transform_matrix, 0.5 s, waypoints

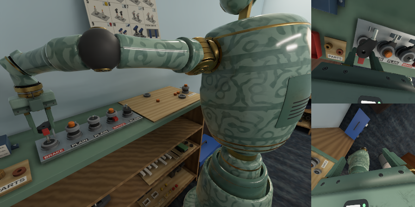R 410 -377 177, 0 0 -100, -38 -93 0, 110. L 275 750 98, -1 1 -100, 28 -96 -1, 39. Base. Camera -303 611 371, 81 -43 -40, -47 -88 -2
right matrix: 0.927 -0.376 -0.004 0.410 -0.376 -0.927 0.002 -0.377 -0.005 0.000 -1.000 0.177; gripper: 0.110
left matrix: 0.960 0.279 -0.007 0.275 0.280 -0.960 0.009 0.750 -0.004 -0.010 -1.000 0.098; gripper: 0.039
base: 0.000 0.000 0.000

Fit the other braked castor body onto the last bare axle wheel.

left matrix: 0.963 0.270 0.004 0.275 0.270 -0.963 0.006 0.751 0.006 -0.004 -1.000 0.068; gripper: 0.000
